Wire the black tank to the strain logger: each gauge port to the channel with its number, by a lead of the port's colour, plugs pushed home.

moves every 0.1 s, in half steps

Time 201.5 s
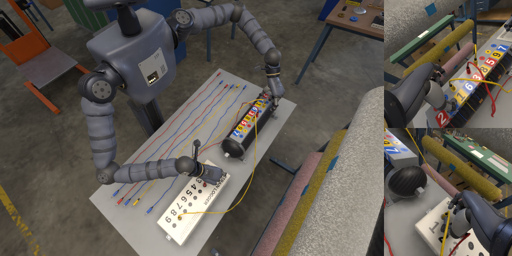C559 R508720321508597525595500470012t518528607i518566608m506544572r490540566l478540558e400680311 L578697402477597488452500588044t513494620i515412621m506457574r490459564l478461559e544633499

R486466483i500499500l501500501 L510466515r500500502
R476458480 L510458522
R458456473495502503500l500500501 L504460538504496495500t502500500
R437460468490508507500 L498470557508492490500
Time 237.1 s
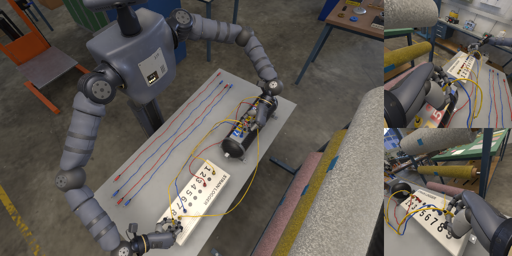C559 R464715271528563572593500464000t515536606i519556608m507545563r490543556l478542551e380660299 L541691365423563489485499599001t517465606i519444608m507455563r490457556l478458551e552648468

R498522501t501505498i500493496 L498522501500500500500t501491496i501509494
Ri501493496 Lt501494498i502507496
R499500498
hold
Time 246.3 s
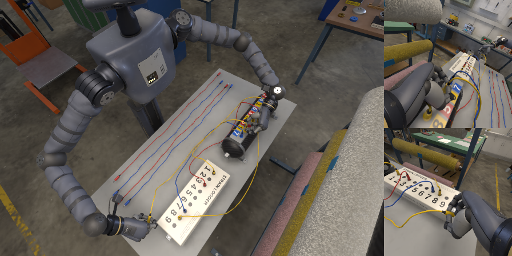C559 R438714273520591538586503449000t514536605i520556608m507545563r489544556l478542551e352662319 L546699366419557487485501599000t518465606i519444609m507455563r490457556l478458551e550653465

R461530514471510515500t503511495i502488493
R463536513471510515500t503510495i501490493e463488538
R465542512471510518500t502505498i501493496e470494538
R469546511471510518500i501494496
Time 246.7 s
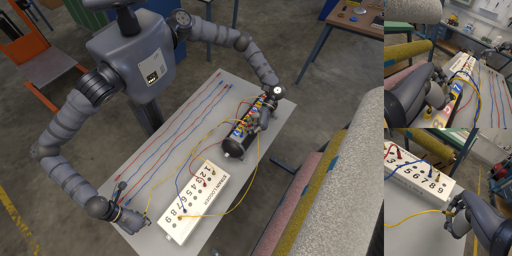C559 R429722275510598515581500442000t514535605i519556608m507545563r489544556l478542551e344659328 L546699366419557487485501599000t518465606i519444609m507455563r490457556l478458551e550653465

R472554512470510516500
R475564510471508515500
R481570508476508514500i501493496
R491568504487504509500i501494496
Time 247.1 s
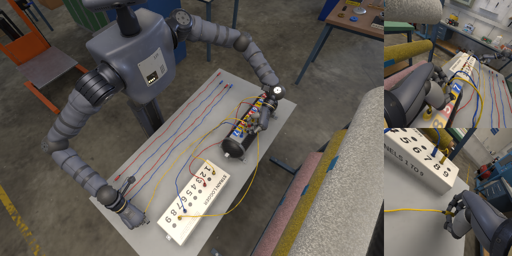C559 R424737276501600496577497437000t514535606i519556608m507545563r489544556l478542551e343668339 L546699366419557487485501599000t518465606i519444609m507455563r490457556l478458551e550653465

R497558502
R497544499498500501500t502507497i501492495
R500530500t502505498i501494497
R500514500
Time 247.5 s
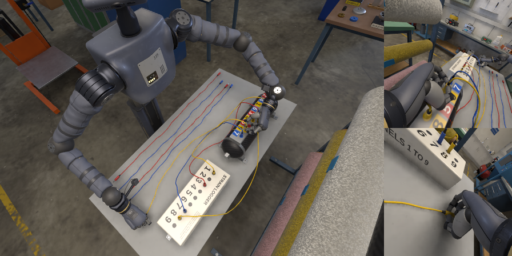C559 R423745276500600495578497437000t514535605i519556608m507545563r489544556l478542551e346672341 L546699366419557487485501599000t518465606i519444609m507455563r490457556l478458551e550653465

R501504502i501494496
hold
hold
Rt501504499i501495498
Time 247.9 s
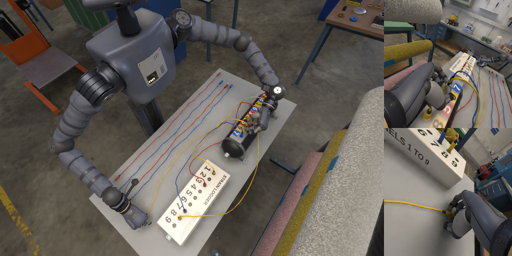C559 R423746276500600495578497437000t514535605i519556608m507545563r489544556l478542551e346672341 L546699366419557487485501599000t518465606i519444609m507455563r490457556l478458551e550653465

Rt500501500i500498500
Rt500499500i500501500
Rt500498500i500502500
Rt500496500i500503499
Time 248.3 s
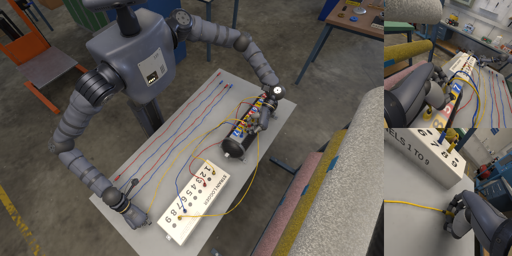C559 R423746276500600495578497437003t514534606i519558608m507545563r489544556l478542551e346672341 L546699366419557487485501599000t518465606i519444609m507455563r490457556l478458551e550653465

Rt500495500i500505500r500500501
Rt502493501i499508500m500499505r500500503l500499501
Rt503498500m500499506r500499504l501498505
Ri499505500m500500506r500497507l500498504
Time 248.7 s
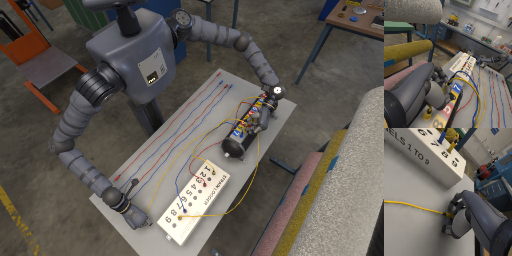C559 R423746276500600495578497437012t515528606i518565608m507544567r490543558l478541552e346672341 L546699366419557487485501599000t518465606i519444609m507455563r490457556l478458551e550653465

Rt502501500i499501500m500500506r500498504l501498504
Rm500499505r500500503l501498503
Ri500499500m500499504r500500502l501499503
hold
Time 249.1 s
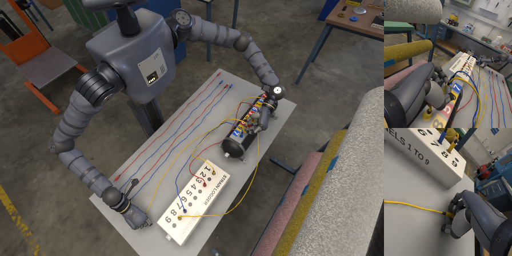C559 R423746276500600495578497437011t517529606i517566608m507543573r490541564l479538558e346672341 L546699366419557487485501599000t518465606i519444609m507455563r490457556l478458551e550653465

R503496501r500500502
R502488499r500500501l500501501
R500478500498500501500r500499501
R500468500496500505500l500501501
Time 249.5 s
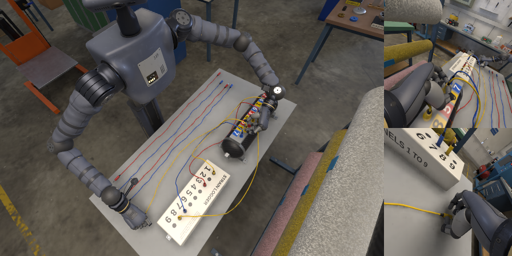C559 R423742276499600494578497437011t517529606i517565608m507543574r490541565l478539559e345671341 L546699366419557487485501599000t518465606i519444609m507455563r490457556l478458551e550653465

R497456499490500510500r500499501
R496452498485500513500
R495462496481502518500
R497480495477502520500
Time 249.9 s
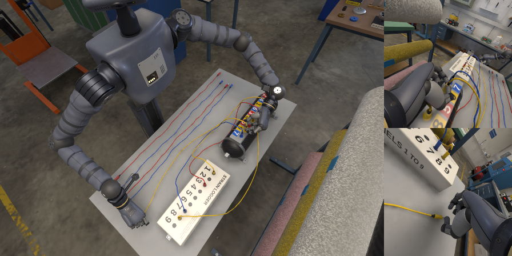C559 R422733274488598482577497437011t517529606i517565608m507543574r490540566l478539559e345672344 L546699366419557487485501599000t518465606i519444609m507455563r490457556l478458551e550653465

R497500495476500521500
R501518497477500520500
R503528498481500515500
R504530499488500511500
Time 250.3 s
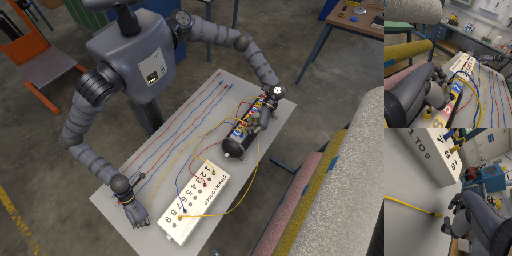C559 R421737273476592468578498437011t517529606i517565608m507543574r490540566l478539559e349679350 L546699366419557487485501599000t518465606i519444609m507455563r490457556l478458551e550653465

R503518501493500505500
R501506502497500502500
hold
R503498501
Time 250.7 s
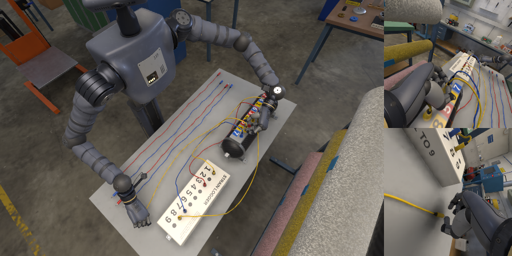C559 R421739273474590466578498437011t517529606i517565608m507543574r490540566l478539559e351681352 L546699366419557487485501599000t518465606i519444609m507455563r490457556l478458551e550653465

hold
hold
hold
R503498501
hold
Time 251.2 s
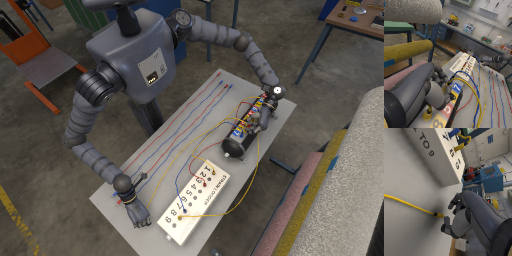C559 R421739273475590466578498437011t517529606i517565608m507543574r490540566l478539559e351681351 L546699366419557487485501599000t518465606i519444609m507455563r490457556l478458551e550653465

hold
R500498500
R497486499500492500500
R494474502500484500500
R492476503500478500500
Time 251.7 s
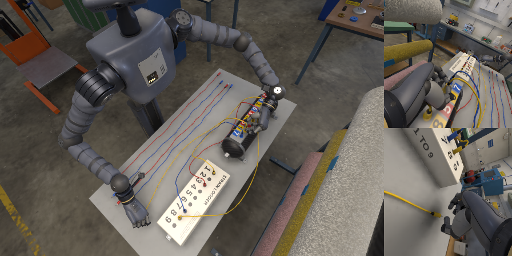C559 R420736273477590464581498442011t517529606i517565608m507543574r490540566l478539559e348677349 L546699366419557487485501599000t518465606i519444609m507455563r490457556l478458551e550653465

R494484502500472500500
R498498501503470501500
R500510500503470501500
R501522502500476500500
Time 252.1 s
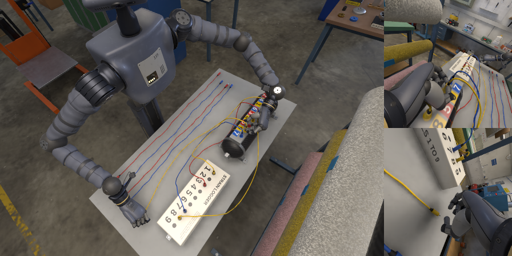C559 R420735273485591461592499461011t517529606i517565608m507543574r490540566l478539559e341665340 L546699366419557487485501599000t518465606i519444609m507455563r490457556l478458551e550653465

R501528502500482500500
R501518502
hold
R501500502500500500500
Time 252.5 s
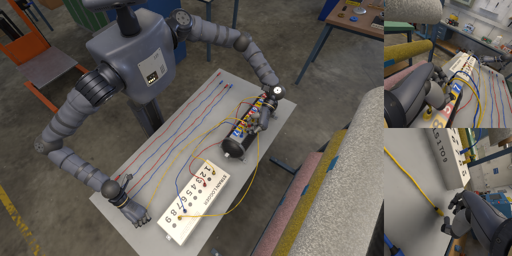C559 R420739273488591460595498468011t517529606i517565608m507543574r490540566l478539559e341663337 L546699366419557487485501599000t518465606i519444609m507455563r490457556l478458551e550653465

hold
R501502502
R503508505
R504514509
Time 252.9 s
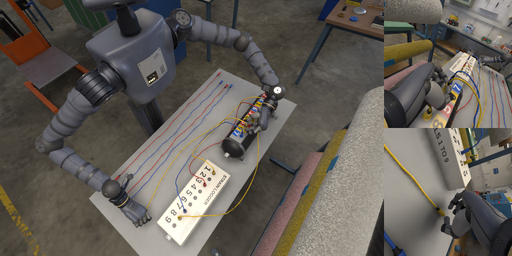C559 R420740274488591460595498469011t517529606i517565608m507543574r490540566l478539559e341663338 L546699366419557487485501599000t518465606i519444609m507455563r490457556l478458551e550653465

R505518511
R506518513
R504518509
R502516503
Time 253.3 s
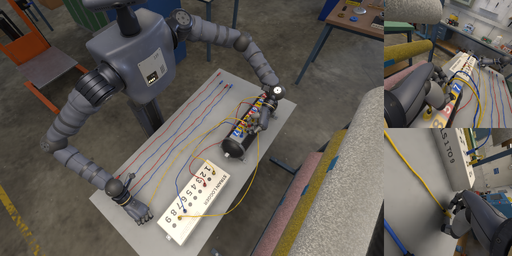C559 R421744276488591460595498468011t517529606i517565608m507543574r490540566l478539559e342667340 L546699366419557487485501599000t518465606i519444609m507455563r490457556l478458551e550653465

R500512500
R500508500
hold
Ri500500501
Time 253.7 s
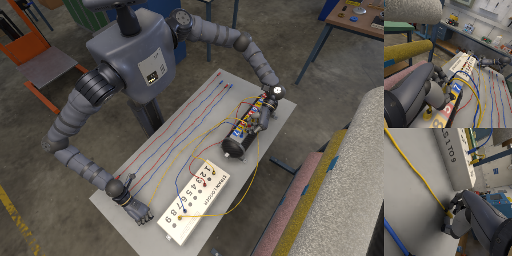C559 R421745276488591459595498469010t517529606i518565607m507543574r490540566l478539559e343668340 L546699366419557487485501599000t518465606i519444609m507455563r490457556l478458551e550653465

Rt501500501
hold
Rt501504501i500497501
Ri501496501
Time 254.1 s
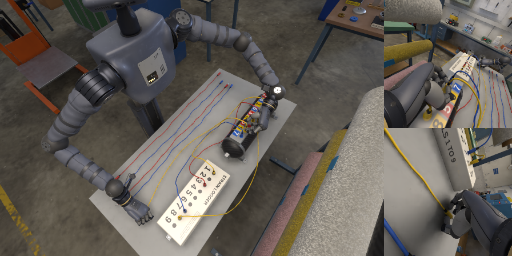C559 R421745276489591459595498469008t517530606i518564608m507543574r490540566l478539559e342668340 L546699366419557487485501599000t518465606i519444609m507455563r490457556l478458551e550653465

R498502501t501504500i501495500
Ri500495500
Rt500502500i500495500
Ri500496500
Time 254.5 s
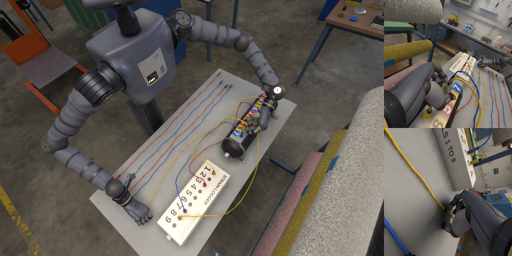C559 R421745276488591459595498469002t518534606i518559607m507543574r490540566l478539559e342667340 L546699366419557487485501599000t518465606i519444609m507455563r490457556l478458551e550653465

Rt500502500i501496500
Rt500499499i500499499
Rt501502498i501497498m500500497r500500497l501500498
Rt501503498i501496498
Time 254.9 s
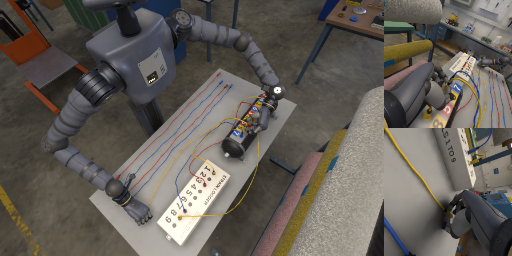C559 R421745276488591459595498469002t518534605i519557607m507544572r490540565l479539558e342667340 L546699366419557487485501599000t518465606i519444609m507455563r490457556l478458551e550653465

R501500502t501508496i501493496m500500497r500500497l501500497
R501496502t501512494i502489494m500500497r500500497
R506484498t501509495i502491495m500500497l501500498
R512470492t500507497i501493497m500500497r500500497l501500498
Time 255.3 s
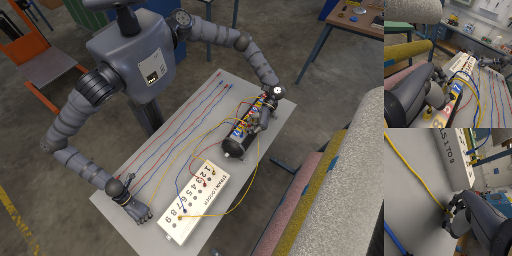C559 R421743275488591460595498469000t518535605i520557607m507544568r490540561l479539556e342667340 L546699366419557487485501599000t518465606i519444609m507455563r490457556l478458551e550653465

R518454488t500505499i500495498m500500497r500500497l500500498
R528438484502500499500m500500497l500500498
R538426481512500497500i501494497m500500497r500501497l500500498
R545420481524500493500m500500497l500501498
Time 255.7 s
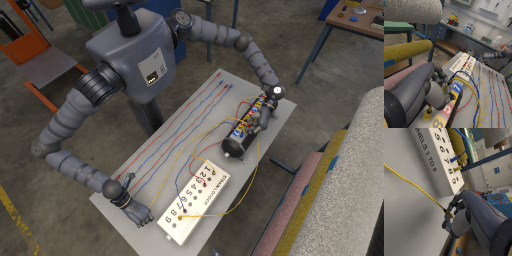C559 R426731272490592463595498468000t518535606i519557608m507544565r490540559l479539553e342660332 L546699366419557487485501599000t518465606i519444609m507455563r490457556l478458551e551653465

R548424484532500490500t500506497i501492496m500501498
R545430488535502488500i501493497r500501499l500501499
R543436492537502487500m500501499l500501499
R541442496537500487500r500501499
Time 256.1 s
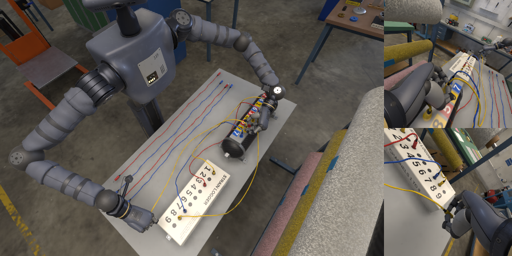C559 R438714271499600491595498467001t518535606i518557608m507545563r490541557l478541552e346642314 L546699366419557487485501599000t518465606i519444609m507455563r490457556l478458551e550653465

R540448499537500487500
R539454500535502488500e526470468
R537460501535502488500r499501499l500501500e525482473
R534464501537502487500e524498479
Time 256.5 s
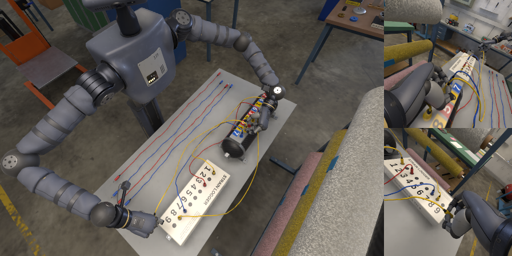C559 R446705271508598518594499466001t518535606i518557608m507545563r490542556l478542551e352634305 L546699366419557487485501599000t518465606i519444609m507455563r490457556l478458551e550653465

R533470499537502487500
R534476501536502485500
R534484501536502485500
R534490501535500488500
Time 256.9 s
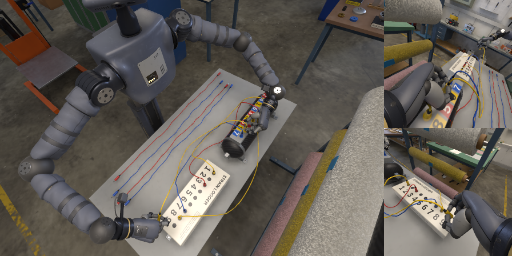C559 R453700272518588544594498465001t518535606i518557608m507545563r490542556l478542551e357644304 L546699366419557487485501599000t518465606i519444609m507455563r490457556l478458551e550653465

R535502498535500488500
R532514497535502488500
R531532496535502488500
R529550492534500489500
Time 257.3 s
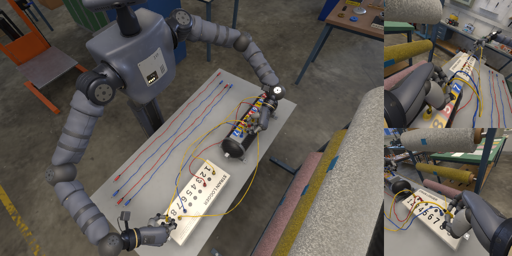C559 R460704272526571566593499464001t518535606i518557608m507545563r489542556l478542551e369659304 L546699366419557487485501599000t518465606i519444609m507455563r490457556l478458551e550653465

R523564494525500490500
R517568496515502494500t501507497i502492495r500501500
R511560498t501508496i502490494
R504544499t501510495i502489493
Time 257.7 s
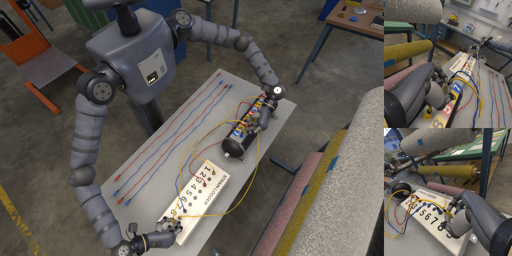C559 R463716271529563573593500464001t518535606i519557608m507545563r490543556l478542551e381669305 L546699366419557487485501599000t518465606i519444609m507455563r490457556l478458551e550653465

R500524500t501509496i502490494
Rt501505498i502493496
hold
hold
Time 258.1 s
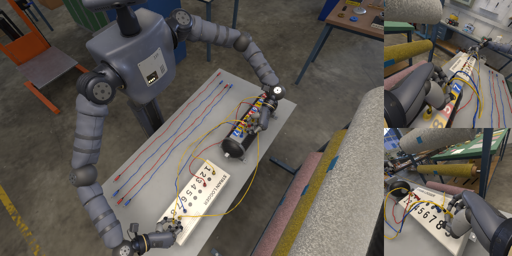C559 R463719271529563572593500463001t518535606i520556608m507545563r490543556l478542551e382670306 L546699366419557487485501599000t518465606i519444609m507455563r490457556l478458551e550653465

Ri500493496
hold
hold
hold
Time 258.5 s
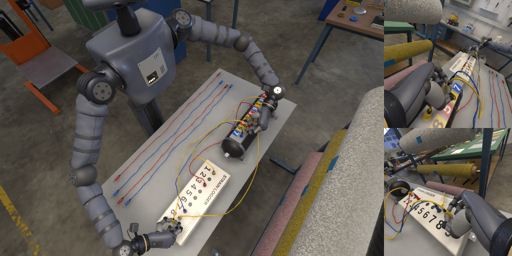C559 R463719271529563572593500463001t518535606i519556608m507545563r490543556l478542551e382670306 L546699366419557487485501599000t518465606i519444609m507455563r490457556l478458551e550653465

R503506498497498502500
R504512495495498503500
R504514495
R503512498498500501500
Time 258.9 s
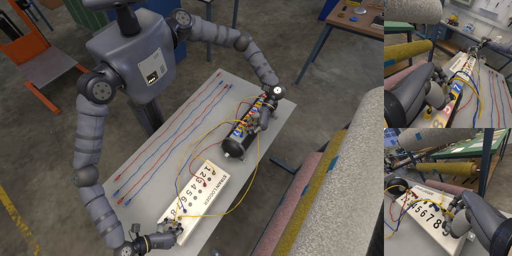C559 R463721270527565571593500464001t518535606i519556608m507545563r490543556l478542551e384670305 L546699366419557487485501599000t518465606i519444609m507455563r490457556l478458551e550653465

R503510501
R500508500
R500506500
Rt500507497i502492495
